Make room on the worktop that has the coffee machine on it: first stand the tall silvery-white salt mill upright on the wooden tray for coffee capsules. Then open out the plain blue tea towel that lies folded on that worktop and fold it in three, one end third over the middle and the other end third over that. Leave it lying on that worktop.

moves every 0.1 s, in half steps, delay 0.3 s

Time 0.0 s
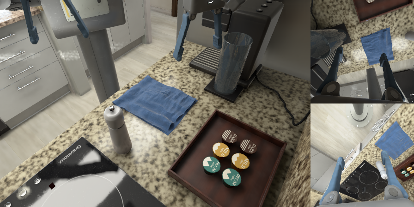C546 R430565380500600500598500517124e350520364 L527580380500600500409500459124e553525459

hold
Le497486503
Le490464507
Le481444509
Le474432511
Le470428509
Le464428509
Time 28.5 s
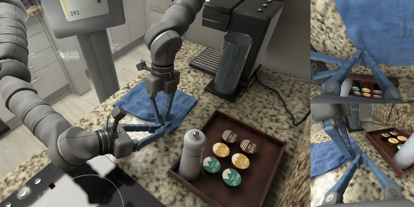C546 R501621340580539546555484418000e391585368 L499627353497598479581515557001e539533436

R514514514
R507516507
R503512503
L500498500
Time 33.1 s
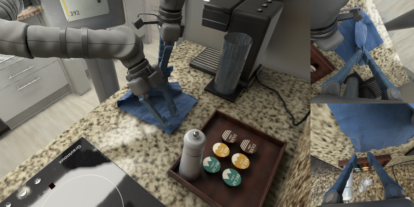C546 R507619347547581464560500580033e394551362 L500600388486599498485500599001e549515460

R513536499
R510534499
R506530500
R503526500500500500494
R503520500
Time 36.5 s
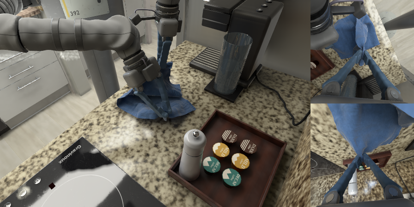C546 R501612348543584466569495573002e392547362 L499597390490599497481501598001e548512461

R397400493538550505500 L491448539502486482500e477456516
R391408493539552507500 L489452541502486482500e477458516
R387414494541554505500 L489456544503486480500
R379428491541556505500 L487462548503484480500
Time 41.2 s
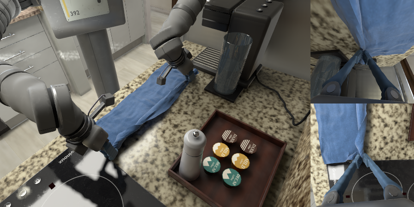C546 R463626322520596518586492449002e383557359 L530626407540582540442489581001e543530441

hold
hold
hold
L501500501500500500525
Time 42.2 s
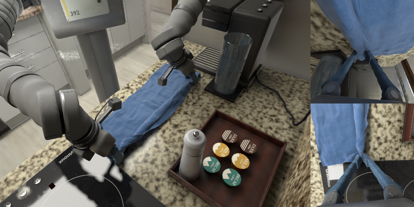C546 R467626320520596518586492449002e389557361 L531626407540582540442489581026e543530442

L518498464
L520492445499498501500
L510482435494496506500
L482460432486492511500
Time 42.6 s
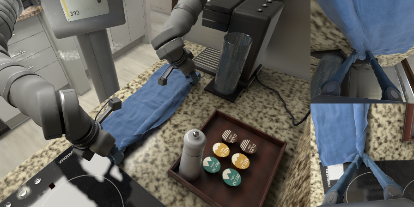C546 R467626320520596518586492449002e389557361 L532625405540582540442489581026e542530441

L449442435476488515500
L417442436471484519500
L398458434468482522500
L384478431468482522500
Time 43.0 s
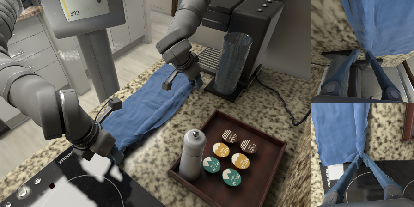C546 R467626320520596518586492449002e389557361 L533623396537584539441489580026e541531439

R500500500 L380492429467482523500
L377498429468482522500
L377500429467482523500
L379500428467482523500
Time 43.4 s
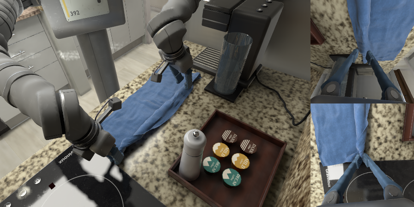C546 R467626320520596518586492449002e389557361 L518615385524593527434495575026e538526438

L377500429467482523500
L377500429470482523500
L379500428471484522500
L379500425473484521500
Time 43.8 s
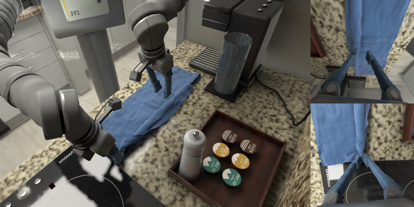C546 R467626320520596518586492449002e389557361 L498615374511599511427500569026e535527434

R500500500500500500524 L380502423471484519503
R500498500 L383502418468484522500
R500496500 L388504414465482525512
R500494500 L396508408464480526500e465530469
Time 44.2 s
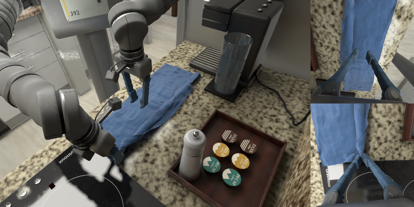C546 R467626320520596518586492449002e389557361 L478614362499600495421502561026e530530428

R500496500 L405514406465480525504
R500494500 L420526413471484519500
R500494500501502499500 L437538428478490515500
R500490500504512496500 L457546447
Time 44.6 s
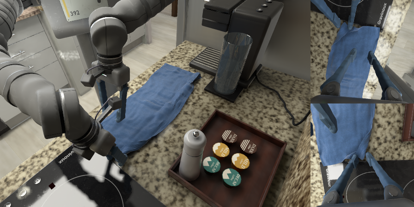C546 R467626320520596518586492450026e389557361 L459615348488597477415502552038e523534422

R500486503512526492500 L474548464
R500480503516540488500 L488544481
R501478504520550486500 L493538493497500500500
R501478504522554485500 L494524500
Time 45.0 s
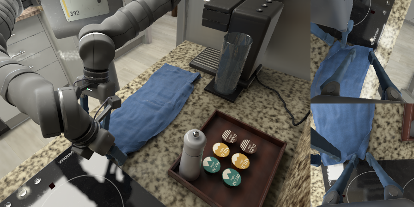C546 R467624320522596519584491447026e388556361 L447621334481591464411499546042e515543417

R498482507522554485500 L491514505
R490488512517542486500 L483512514
R481492521513528490500 L474510522
R474502530 L467512526
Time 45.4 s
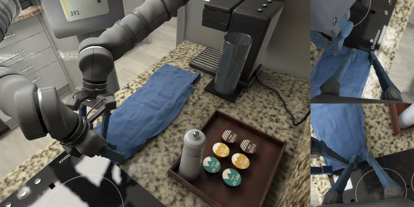C546 R467621320532592521569492428026e381558359 L446626333481591462411500546042e514546416

R471510533 L465512527
R475520529 L474512519
R483528519500500500500
R493532510
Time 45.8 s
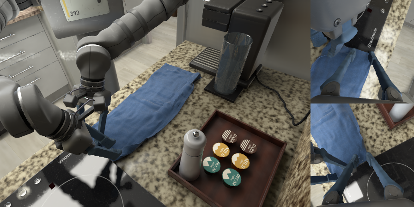C546 R465620323542588521553495415026e369562358 L443626336480590462411500546042e514545416

R498532504
R503524497
R509514492
R519504485
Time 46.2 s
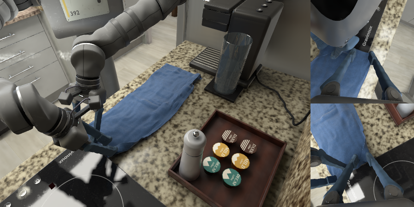C546 R461623327542588521552495415026e363564358 L439627338480590462411500546042e513544415

R529502478
R542500469
R552500462
R558502456
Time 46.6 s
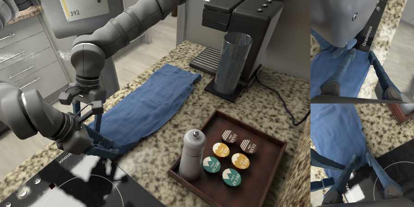C546 R462626326542588521552495415026e365566358 L439627338481590462411500546042e513544415

R561502453
R556502458
R548500463
R530500477
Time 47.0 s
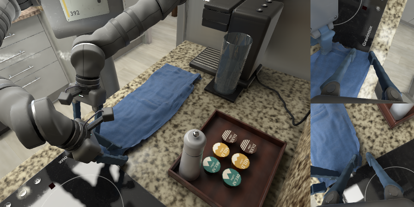C546 R470626321542588522553496415026e378564359 L439627338481590462411500546042e513544415

hold
R506502494
hold
L500506503
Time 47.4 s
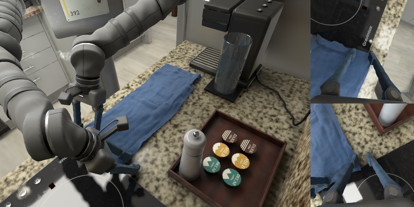C546 R478626315542588522553496415026e397562364 L439627338480590462411500546042e513544415

hold
hold
R499486501499494501500
R491472505500486503505
R476458518500474506500
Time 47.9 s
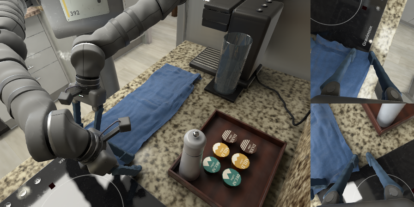C546 R479626314542588521552495415026e398562364 L439627338481590462411500546042e513544415

R458456529500464508513
R441472540498462510500
R432488545498462510516
R438500542500470508500
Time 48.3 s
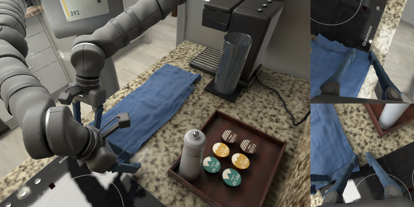C546 R478623315539589523558496419026e399560365 L439627338480590462411500546042e513544415

R451502533501476507500
R473502521
hold
hold
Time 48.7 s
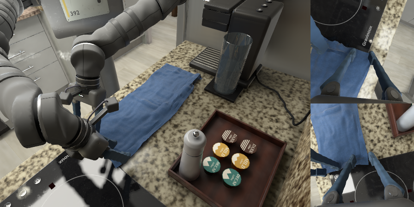C546 R467619322528591530575499433042e387556360 L439627338480590462411500546042e513544415

hold
hold
R504512493
R509524489
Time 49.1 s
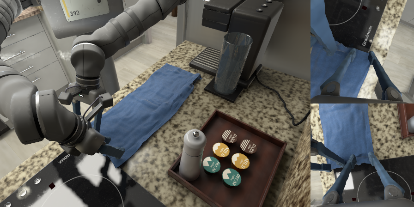C546 R464620324525591531577500437042e386556360 L439627338480590462411500546042e513544415

R509532489
R507532490
R503530494
R501528499500500500489 L500508500500500500490
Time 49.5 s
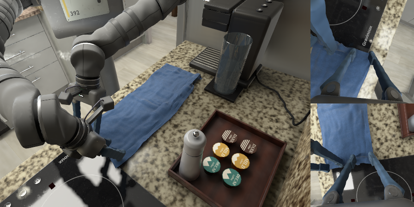C546 R465623323526591532578500437042e389557361 L439627338480590462411500545042e513544415

R499520501 L501508499
R494510503500500500490 L506508497501500499490
R493510504 L507508493
R491508505500500500490 L509510492
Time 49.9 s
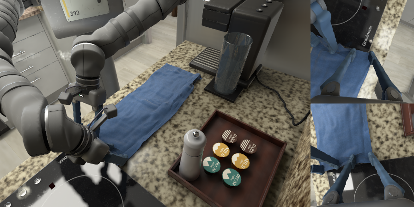C546 R466627323526591532578500437042e391559362 L439627338480590462411500545042e513544415

R491510508500500500490 L514510489499498499490
R491510508500500500490 L516510488499498499490
R491512508 L517512486499498499490
R491512508 L517512486500498497490
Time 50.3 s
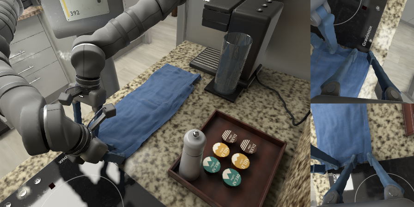C546 R464627323526591531578500437032e388560361 L439627338480591463411499546023e513545415

R494512506500500500490 L517514486499498496490
R497512503501500501490
R499510501500500500494 L503512497500500497493
R497508500500500500494 L502508496501500499493
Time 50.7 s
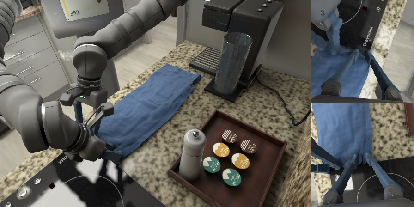C546 R463627325526591531578500437017e386560360 L441627336480590462411499545021e513545415

R490494493500500500495 L495498491501500499493
R482480484 L485484484e478486491
R472468474 L474472475
R460462464 L465462469499500499495
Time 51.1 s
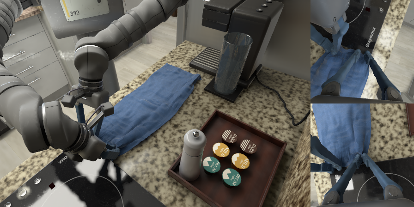C546 R463627325526591531578500437002e385560360 L442627336480590462411499545013e513546415

R452468458 L456468459
R445476451 L446476452
R439482445 L439482448
R438484443 L438486446
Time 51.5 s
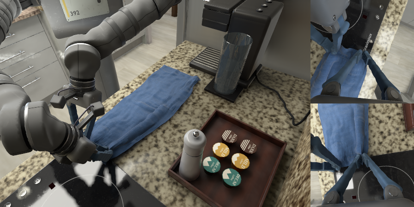C546 R457622320526591531578500437001e383557359 L437622331481591462411500545001e507543413

R446488452 L446488452
R454492461 L457492461
R471494475 L474496475
L488496487
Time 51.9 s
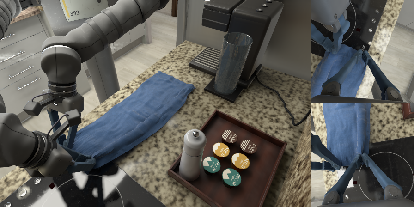C546 R449620312526591532578500437001e384555360 L428619323481591462411500545001e497545409

R496498496
hold
hold
hold
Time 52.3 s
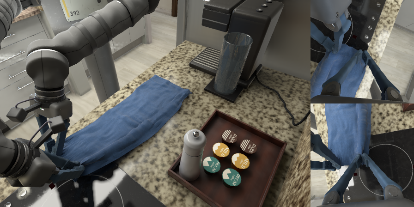C546 R444619308526591531578500437001e387555360 L423619319481591462411500545001e488547408

hold
hold
hold
hold
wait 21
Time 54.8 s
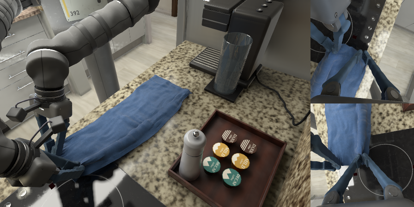C546 R444619308526591531578500437001e387555360 L423619319481590462411500545001e488547408

hold
hold
hold
hold
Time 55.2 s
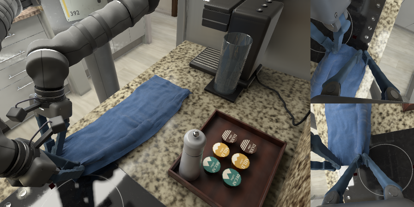C546 R444619308526591531578500437001e387555360 L423619319481590462411500545001e488547408

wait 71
R507482507501500499500 L507482507
R515462516503500497500 L515462516499500499500
R530442532506500494500 L529440530496498498500e552440517
R544432546509500495500 L544432544493496498500
R562436565510500493500 L562434562492496497500
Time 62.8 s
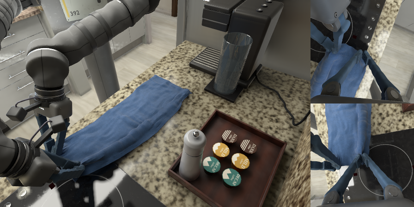C546 R445616308526591532578500437001e386553360 L424616320481590462411500545001e490545408

R576442580510500493500 L576444577492496497500
R585462593509500492500 L587462588492498497500
R588482596509500492500 L591484593493498498500
R591510596509500492500e503536500 L591512596494498497500
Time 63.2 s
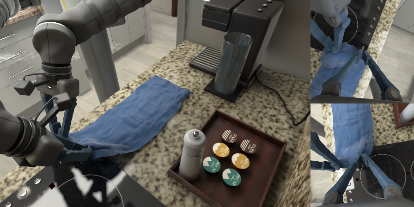C546 R452607316529589535578500437001e383550359 L431607327483589457410504543001e499536411

R587534591512500492500 L588536593494496497500
R579552583512500492500 L577556584494496497500
R566562570509500492500 L568564571494496497500
R554568557507500493500 L554570557494498497500e552528531
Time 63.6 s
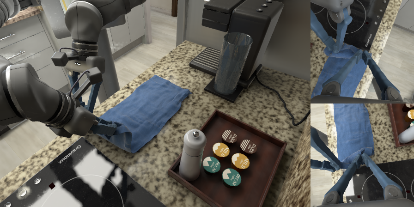C546 R467605331532586539578500437001e381550359 L446604342485587453409507542001e518528421

R541570543506500494500 L543570545494498497500
R533564532506500494500 L530564532
R523554525504500496500 L522554523496498498500
R514536514 L514534514499498499500
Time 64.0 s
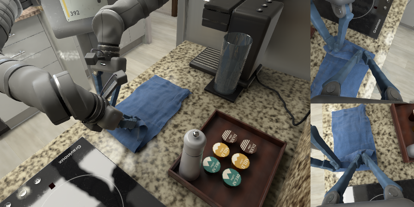C546 R478616344535583544578500437001e385562360 L458616354487585448409510540001e532532430

L507518507
hold
hold
L500500500
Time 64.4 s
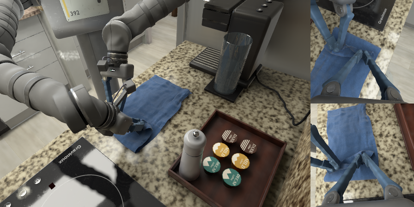C546 R481623347537581546578500437001e387566361 L460623357488584447408511539001e535537431

hold
hold
hold
hold
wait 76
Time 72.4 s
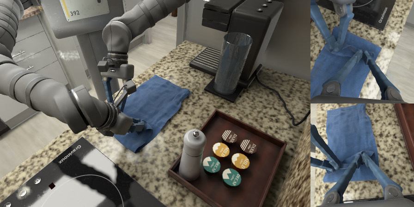C546 R481623347537581546578500437001e387567361 L461623357489584447408512539001e535537431

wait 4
R500500500500500500524 L500500500500500500525
R500498500 L500498500
R500496500 L500496500
R500494500 L500494500
R500494500 L500494500
R500494500 L500494500
R499492499 L500494500
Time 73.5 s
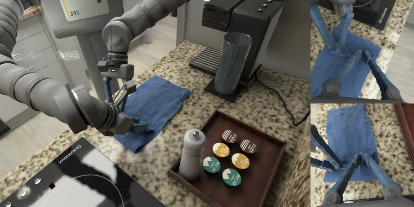C546 R481623347537581546578500437025e387567361 L461623357489584447408512539015e535537431

R489486488503502497500 L504488504507504499500
R479480478507502493507 L507482507516510496515
R463476469512504489500 L513478505524518494500
R448474469516504488516 L517478495531522492540
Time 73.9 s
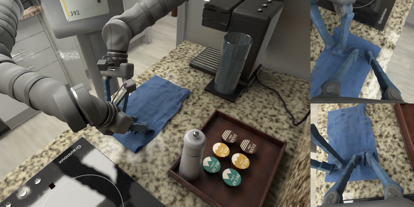C546 R481622347537581546578500437026e386566361 L461622357489584447408512539026e535536431

R430482478517504486500 L526484472538526491540
R417492494519504485512 L531492451543528493540
R426506507516504485500 L530506447538526494531
R446518516512502489500 L519518457530520497500
